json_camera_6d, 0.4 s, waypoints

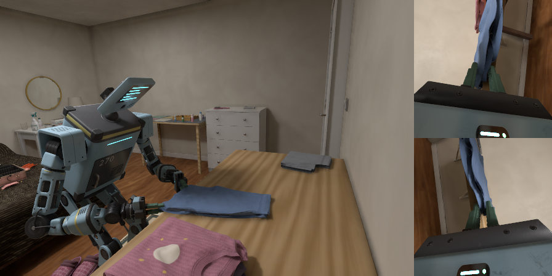R -207 319 1046, 98 -6 16, -2 -97 -24, 14. L -115 272 1229, 47 22 -86, 1 97 26, 26. Base. Camera 1333, -4 -97 -24
{"right": {"position": [-0.207, 0.319, 1.046], "rotation": [-0.172, -0.234, 0.957, -0.019, -0.970, -0.241], "gripper": 0.014}, "left": {"position": [-0.115, 0.272, 1.229], "rotation": [-0.885, 0.132, -0.447, 0.014, 0.966, 0.259], "gripper": 0.026}, "base": [0.000, 0.000, 0.000]}

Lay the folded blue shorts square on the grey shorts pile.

{"right": {"position": [-0.206, 0.316, 1.045], "rotation": [-0.172, -0.233, 0.957, -0.020, -0.970, -0.240], "gripper": 0.006}, "left": {"position": [-0.114, 0.270, 1.228], "rotation": [-0.885, 0.131, -0.448, 0.013, 0.966, 0.257], "gripper": 0.006}, "base": [-0.001, -0.001, 0.001]}
